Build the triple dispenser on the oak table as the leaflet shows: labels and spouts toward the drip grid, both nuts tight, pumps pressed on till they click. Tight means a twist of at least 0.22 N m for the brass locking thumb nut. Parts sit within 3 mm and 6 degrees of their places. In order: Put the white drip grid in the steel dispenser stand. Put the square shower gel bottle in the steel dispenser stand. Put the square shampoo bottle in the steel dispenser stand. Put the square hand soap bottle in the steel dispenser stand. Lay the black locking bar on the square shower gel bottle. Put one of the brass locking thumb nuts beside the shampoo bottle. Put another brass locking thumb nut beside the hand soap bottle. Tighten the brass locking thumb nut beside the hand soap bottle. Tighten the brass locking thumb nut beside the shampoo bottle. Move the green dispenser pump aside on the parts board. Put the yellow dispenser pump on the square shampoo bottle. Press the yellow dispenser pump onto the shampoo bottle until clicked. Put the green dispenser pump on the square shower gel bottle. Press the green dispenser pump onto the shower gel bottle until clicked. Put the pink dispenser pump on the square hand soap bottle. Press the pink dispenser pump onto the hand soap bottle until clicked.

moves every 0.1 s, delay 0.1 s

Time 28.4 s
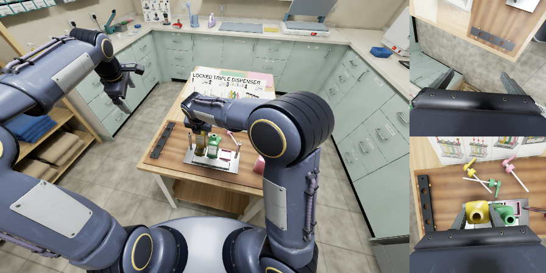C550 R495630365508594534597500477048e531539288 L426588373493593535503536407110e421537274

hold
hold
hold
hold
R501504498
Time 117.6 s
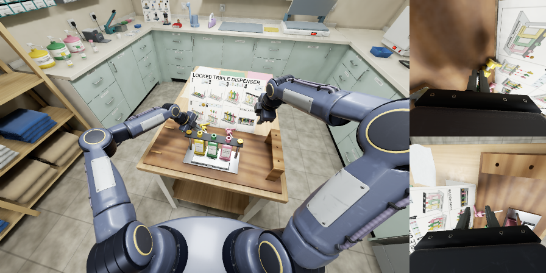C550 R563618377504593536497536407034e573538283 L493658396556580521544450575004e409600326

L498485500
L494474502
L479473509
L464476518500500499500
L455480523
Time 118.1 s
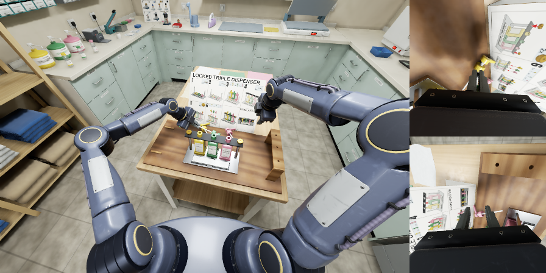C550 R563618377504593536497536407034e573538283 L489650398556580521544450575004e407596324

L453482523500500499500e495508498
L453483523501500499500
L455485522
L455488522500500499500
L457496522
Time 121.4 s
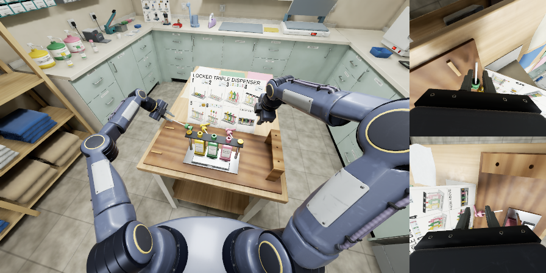C550 R563619377504593536497536407034e574538283 L453652414556581519547450573022e407607325

L544492484499511514526
L543493485499512514500
L542493486500512514500
L542492486500511514500e537488511
L543492485499511514500
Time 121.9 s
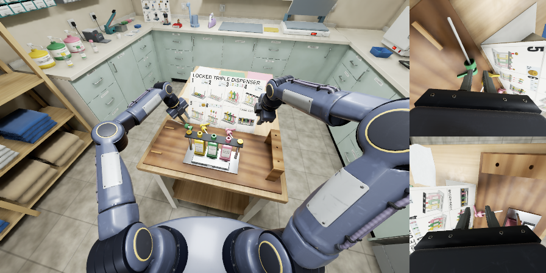C550 R563619377504593536497536407034e573538283 L476649406536593508573466560030e419596330

L544493485499511514500
L542493486500510513500
L533501489500508509500
L520508493500505505500
L508508497
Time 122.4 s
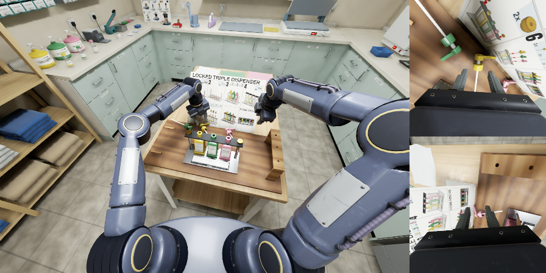C550 R563618377504593536497536407034e573538283 L496647400516599503587484546048e441590334

hold
hold
hold
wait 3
L498500499
hold
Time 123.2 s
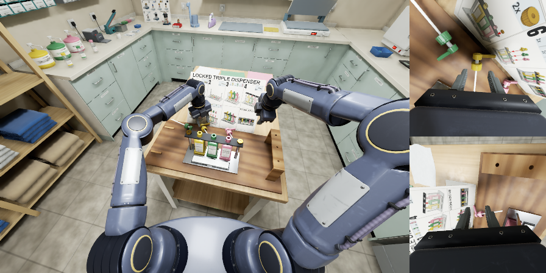C550 R563619377504593536497536407034e573538283 L498648400515599503588485545048e443591334

L499499499
hold
hold
L500508498
L501518498500500499500
L502524499
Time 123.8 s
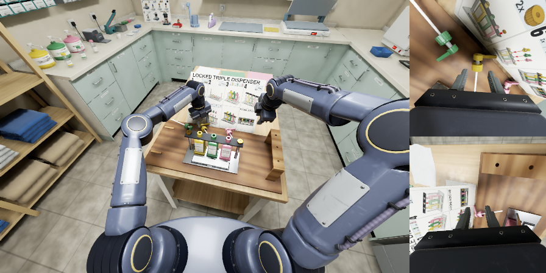C550 R563618377504593536497536407034e573538283 L497652400516599503588485545048e442593335

L503524499e500515503
L503520499e501514503
L502514499e502512503
L501507499e502506501
hold
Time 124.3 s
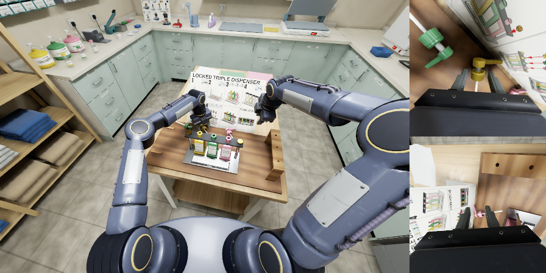C550 R563619377504593536497536407034e573538283 L499662400516599502588485545048e442598336

hold
L500498499500500500460
L500499499500500500460
L500499499500500500460
L499499499500500500460
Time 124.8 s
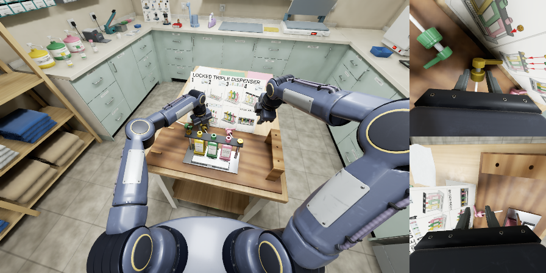C550 R563618377504593536497536407034e573538283 L499661400516599502588485545031e442598336

hold
hold
hold
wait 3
L500487499501500500500
L500473499502500501500
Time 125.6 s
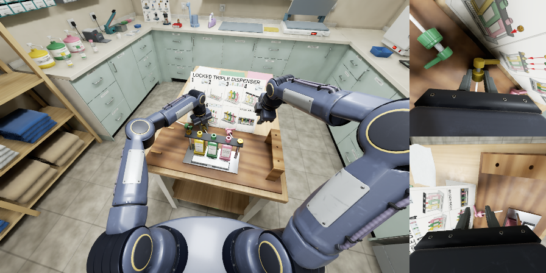C550 R563618377504593536497536407034e573538283 L499661400516599502588485545026e442597336

L499463500508501503500
L498459502514502505500
L498459503517503506500
L498461503517503506500e492473489
L498463503517502506500e493475489
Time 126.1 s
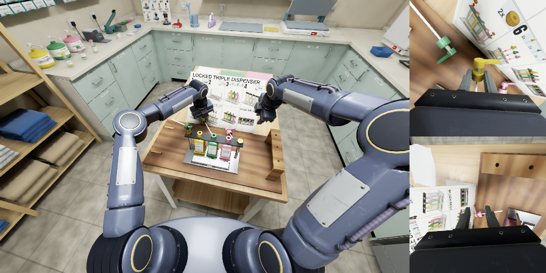C550 R563618377504593536497536407034e573538283 L498643401510597520590483540026e439584332

L498464503517502506500e495475488
L499463501518502506500e495474486
L498465499518502506500
L498467496517503506500
L498468493517503506500
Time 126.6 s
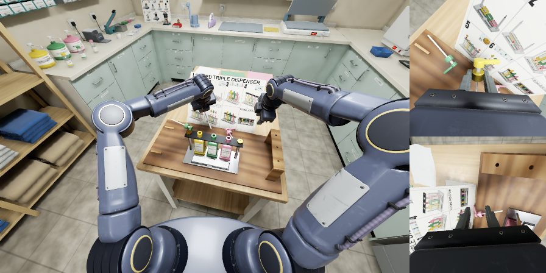C550 R563619377504593536497536407034e573538283 L498624403501586550594482530026e436570324

L498468488517502506500
L497471484517502506500
L497474481517502506500e493480481
L497477479517502506500
L497479476517502506500
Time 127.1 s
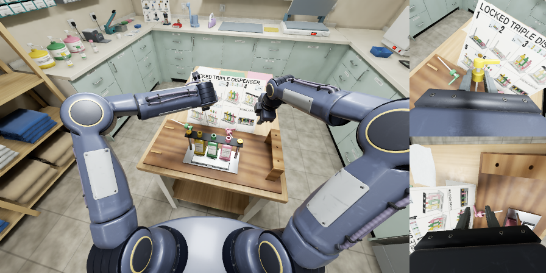C550 R563619377504593536497536407034e573538283 L497608396495566575597485520026e432557314

L497482473517502506500
L497484471517502507500
L497485470517502507500
L498484469517502506500e500490487
L497485468516502506500e500493490
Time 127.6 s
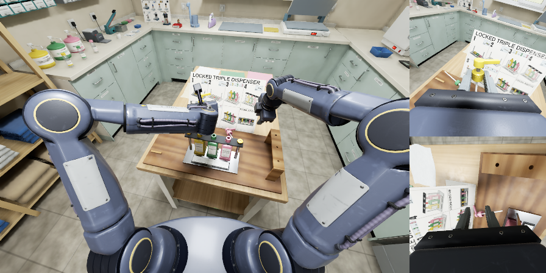C550 R563619378504593536497536407034e573538283 L495598380492534594599492511026e432546302

L497485465517502506500
L497485464517502506500
L498492471513502505500
L498500481508501503500
L499503491
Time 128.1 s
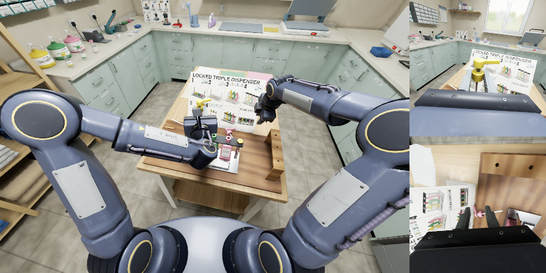C550 R563618378504593536497536407034e573538284 L494592365494508600600499506026e433543298

hold
hold
hold
hold
L499506500501500500500
L498512500
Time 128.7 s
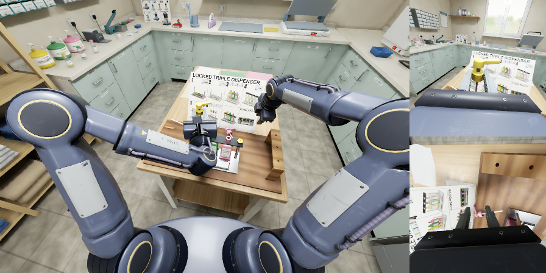C550 R563619378504593536497536407034e573538283 L494593363494505600600500506026e434543298

L499515500
L499515499
L500520499
L500525498e510516522
L500532499e513522528
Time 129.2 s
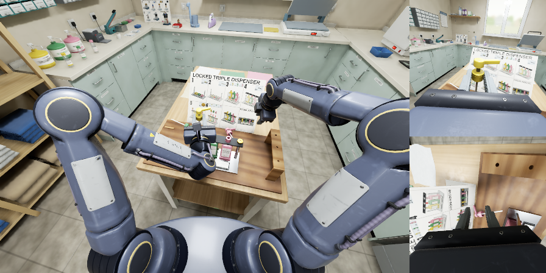C550 R563618378504593536497536407034e573538283 L494601363494505600600500506026e438547305

L499539499e518525529
L499540499e525520523
L500535498e530513514
L500525498e526507506
L499517499e520503501
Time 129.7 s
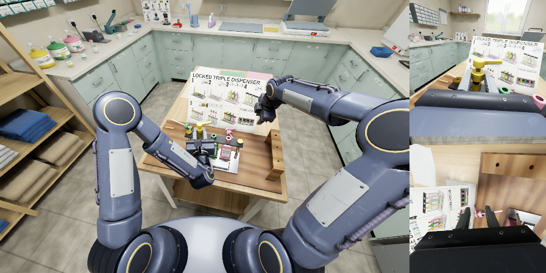C550 R563619378504593536497536407034e573538283 L494621363495504600600500505029e449558317

L499508499e511501500
Le504500500
hold
hold
L500500499500500500512
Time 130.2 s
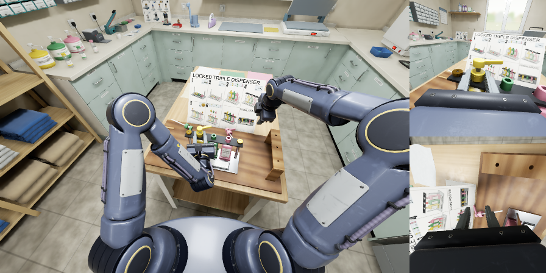C550 R563619378504593536497536407034e573538283 L494625363494504600600500506030e455558317

hold
hold
L499500499
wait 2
L500498494
L500496484e510491491
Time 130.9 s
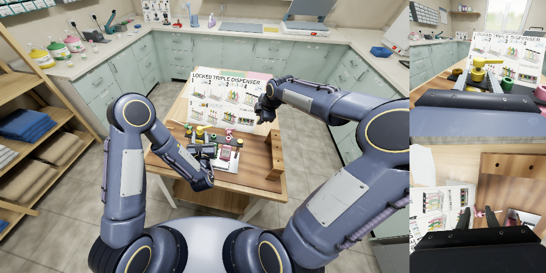C550 R563619378504593536497536407034e573538283 L494625363494504600600500506042e455559317

L500492478499499499500e515484483
L500489479498497497500e512481480
L499489484496494494500e504483481
L498490489493490491500
L497490492492488488504
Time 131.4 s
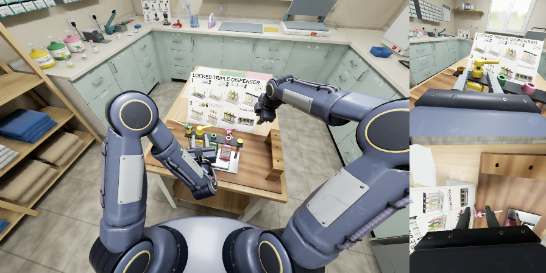C550 R563619378504593536497536407034e573538283 L494621354490508599599496510042e460551310

L497490494492488488500
L497490495492488488500
L497491496492488489500
L498491497491488488500
L498491497491488488500
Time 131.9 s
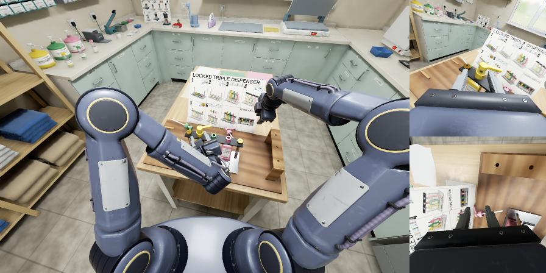C550 R563618378504593536497536407034e573538283 L493616351472527592592478534046e454545304

L498492497492489488500
L498492497492488488500
L498492497492488489500
L499492497492489489500
L498492497492488488500
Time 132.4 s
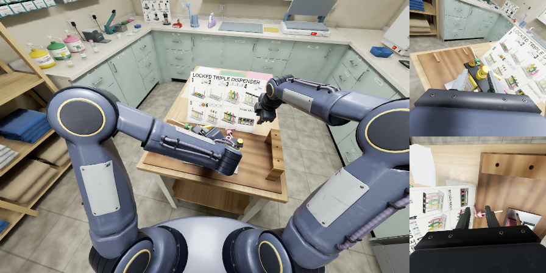C550 R563618378504593536497536407034e573538283 L492612350461548579575467557046e448543300

L498492497492488488500
L499492498492488488500
L499493499492488489500
L499493500492488489500e492503504
L500494501492489488500
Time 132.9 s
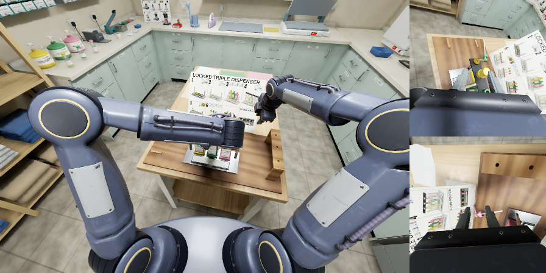C550 R563618378504593536497536407034e573538283 L492608349459568560552463577046e444542298

L500495503492488488500
L500496504492488489500
L500498505492488489500
L500499506492488488500
L500501507492489488500
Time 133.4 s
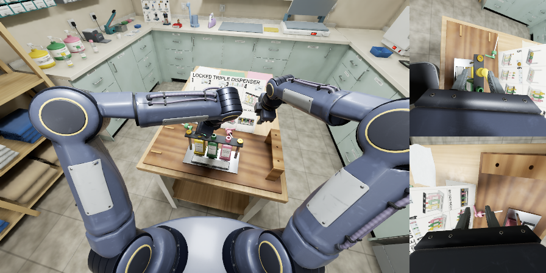C550 R563618378504593536497536407034e573538283 L492606351464584540525468591046e441544301

L500502507492489488500
L501502507492488488500
L501502507492488489500
L501503507492488489500
L501503507492488488500
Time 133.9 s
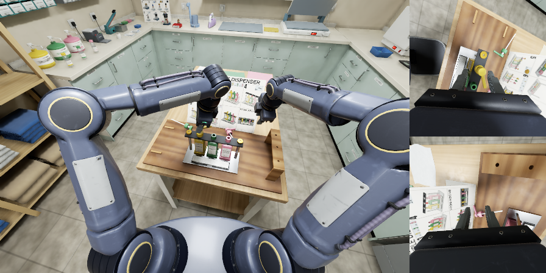C550 R563618378504593536497536407034e573538283 L493607356478596519498480598046e438547305

L502503508492489488500
L502504509492489488500
L501508507494490490500
L501511504496493493500
L500510501497496496500
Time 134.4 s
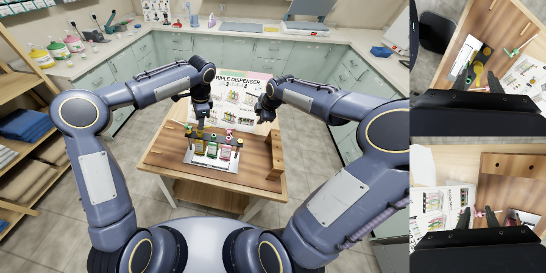C550 R563618377504593536497536407034e573538283 L494610360496600502475497597046e435552309

hold
hold
hold
hold
hold
L500511498501501500500
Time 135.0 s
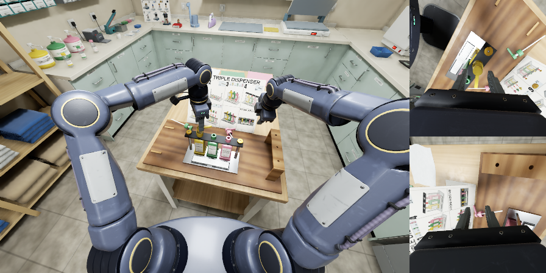C550 R563618377504593536497536407034e573538283 L494613361500600499471501596046e434553311

L500521498e496506506
L500524499501500500500e496508507
L500520499
L500519499
L500516499
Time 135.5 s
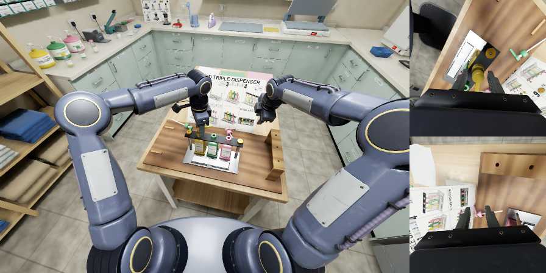C550 R563619377504593536497536407034e573538283 L494622361500600500472500596046e433556312

L500509499
hold
hold
L499499499500500500460
L499499499500500500460
L500499499500500500460
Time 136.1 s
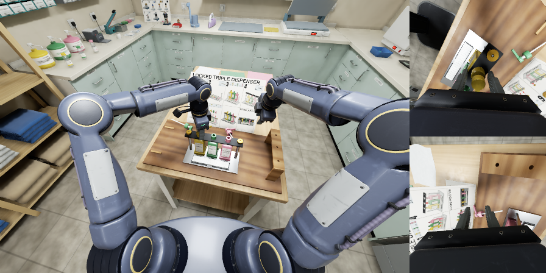C550 R563618377504593536497536407034e573538283 L494627361500600500472500596046e433557314

L500499499
L500499499500500500460
hold
hold
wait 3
L500499499500519500500
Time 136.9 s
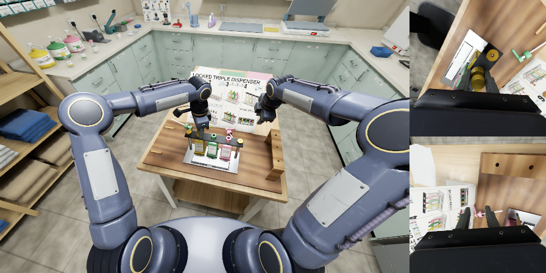C550 R563618377504593536497536407034e573538283 L494627361500600500472500596031e433557314

L500499498500539500500
L499500498500546500500
L499500498500546500500e492511508
L499499499500546500500
L499500499500546500500
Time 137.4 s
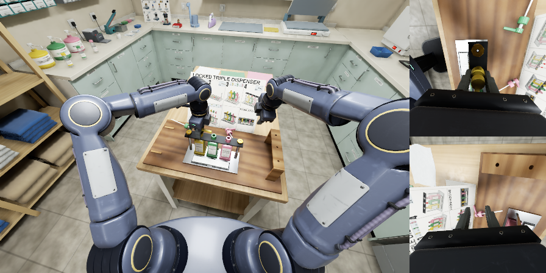C550 R563619377504593536497536407034e573538283 L494627361500600500542500591031e430560316

L500500498500546500500
L500499498500546500500e494512507
L499499499500546500500
L499500499500546499500
L499500499500546500500
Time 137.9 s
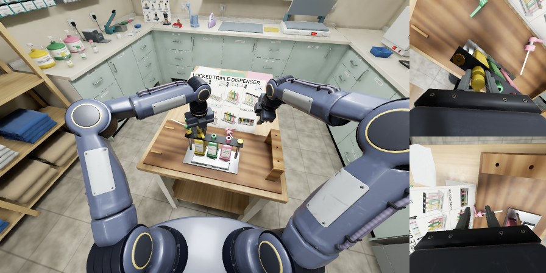C550 R563619377504593536497536407034e573538283 L494627360500600500596500527031e427566319

L499500499500543500500e497512507
L500502499500527500500
L500504499
L500506498
L499508498
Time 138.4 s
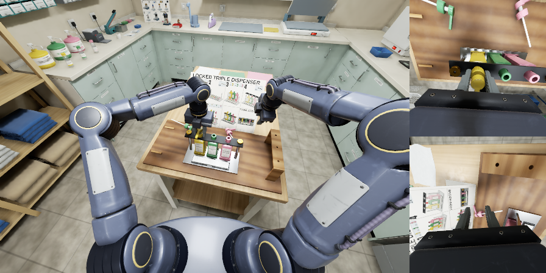C550 R563619378504593536497536407034e573538283 L494627361500600500597500477031e426570322

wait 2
L500504498
L500501498
L500498498
L500496498
L500495498
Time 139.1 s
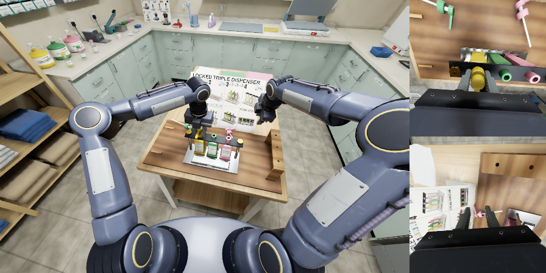C550 R563619377504593536497536407034e573538283 L494627361500600500597500477031e426570321

hold
hold
hold
L500500498
L500503498500500500510
L500503498500500500509
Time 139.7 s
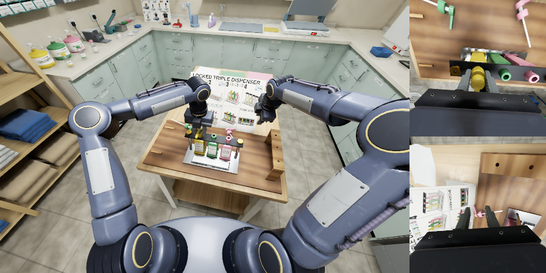C550 R563619377504593536497536407034e573538283 L494627360500600500597500477031e426569321

hold
hold
hold
hold
L499497500
L499486500
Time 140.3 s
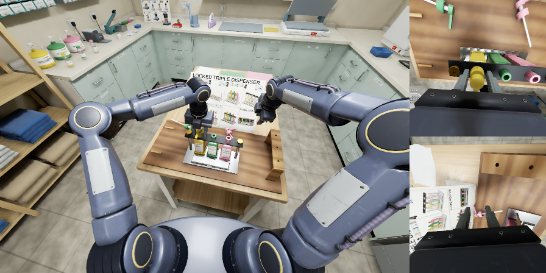C550 R563619377504593536497536407034e573538283 L494628360500600500597500477040e426569321

L500473499500499500500
L500465499501493499500
R498500499500500500514 L499465499502487498500e502489492
R487503502500501501500 L493472498502483497500
R473507507499502503500 L487482497502482497500
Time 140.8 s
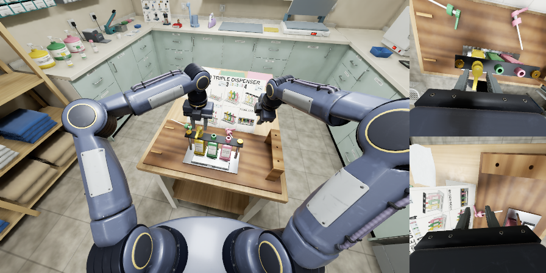C550 R563619378504593536497536407034e573538283 L494614361502600502599499487040e427564318

R460511511499504504500 L481493497502482497500
R451514513499505505500 L477502497502481497500
R447515513498506506500 L476506497503481497500
R448514513498506507500 L477506496503482497500
R450514513498506507500 L478505495502482498500
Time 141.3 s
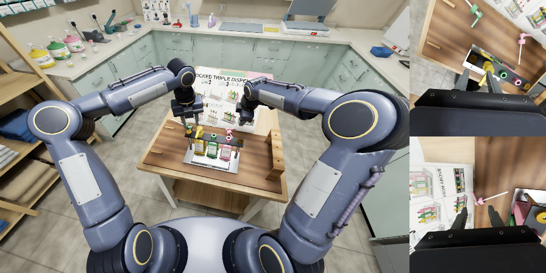C550 R541625384499594533487533406048e564541294 L484611359506600508597493521040e418559309

R449515514498506507500 L478506496502481498500
R449515514499506507500 L479506497502482497500
R449514513499507507500e475518524 L479505496502482497500
R448514513498507507500e474521524 L479505496502481497500
R449514514498506507500e472523523 L479505497503482497500
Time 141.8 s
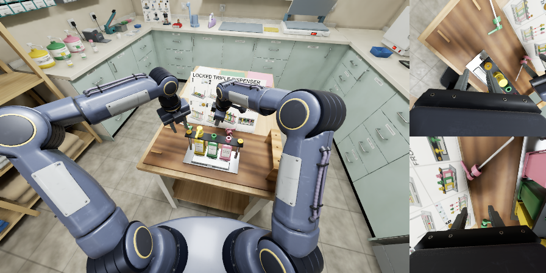C550 R514633391491595530472526408048e551549307 L472614358507599514584487553040e410554298

R449515514499506507500e471525521 L479505497503482498500e491495482
R448515514499506507500 L479505496502482498500
R449515514499505506500 L480505496502482497500
R453514513499505506500 L480505496502482497500
R465516511499504504500 L479505496503481498500
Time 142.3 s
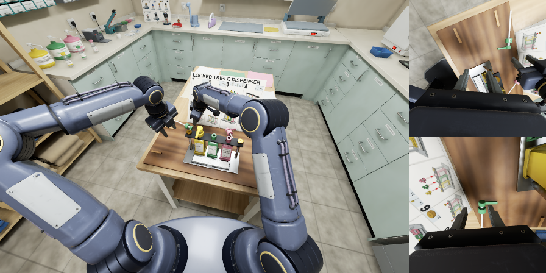C550 R486642399483595528459519411048e534563318 L461618356506598521561480577040e405550287

R479517508500502503500 L479505496503481498500
R493510504 L480505496502482497500
L478505496502482497500
R501499499 L478505496502482498500
L477506496502482498500
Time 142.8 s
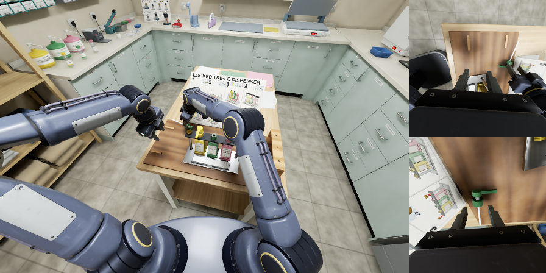C550 R475648403480594527455516412048e527573322 L449621355503596527529474592040e406545276

L478508496503482497500
L479511496503482497500
L481515496502482498500
L485519497502483498500
L491519498502485498500
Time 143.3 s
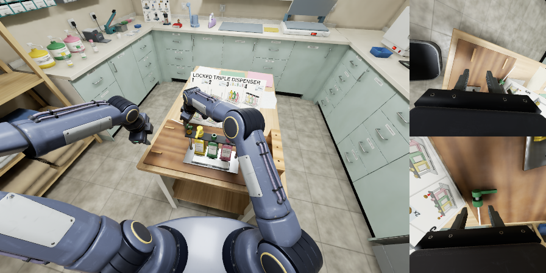C550 R475648403480594528455516412048e527573323 L437627354498595531495469595040e408542269

L497515499502489498500
L500508499
hold
hold
hold
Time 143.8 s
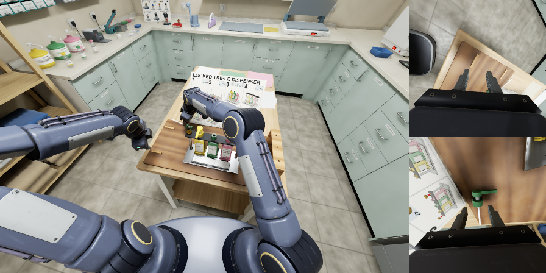C550 R475648403480594528455516412048e527573322 L434634353495594533479467592040e407543271

L501499499
hold
hold
hold
L501499499500499500500
R502499499 L502499499
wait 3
R501502500501499503500
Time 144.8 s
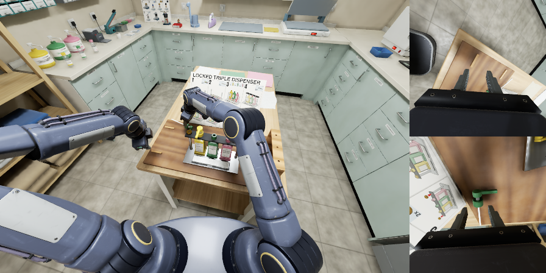C550 R475648403480594528455516412048e527573322 L435634353495594533478467592040e407543271

R502505500503499506500
R502509501504499509500
R500512501504498511500
R498518504503499508500
R495520506
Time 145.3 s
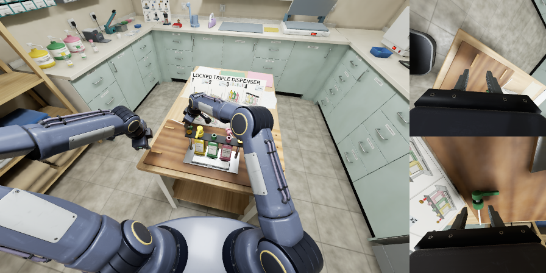C550 R475653404468590531455515412048e534572324 L435634353495594533478467592040e407543271

R493518505501499501500
R495512504
R498506502
hold
hold
